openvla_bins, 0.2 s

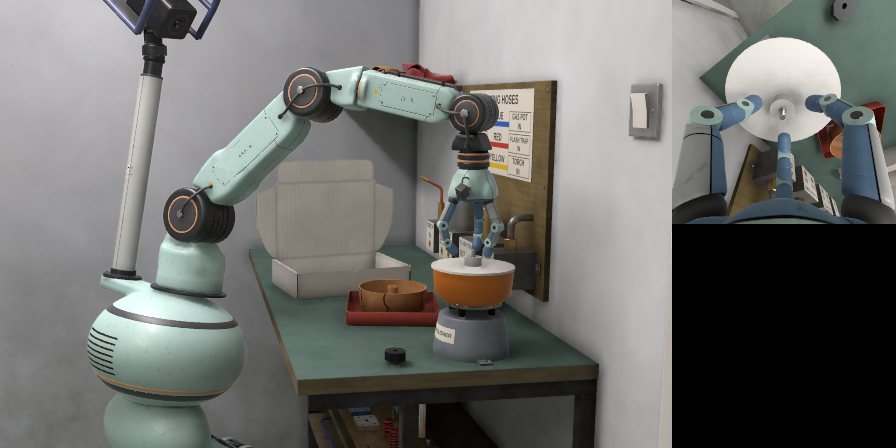R 258 43 1584, 1 99 15, -62 -11 78, 56, tips 0 -36 147, 31 18 147, -31 18 147. Base. Camera 477, 0 -99 -15

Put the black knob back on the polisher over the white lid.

122 115 123 128 138 130 104 128 128 128 128 128 128 128 128 128 128 128 128
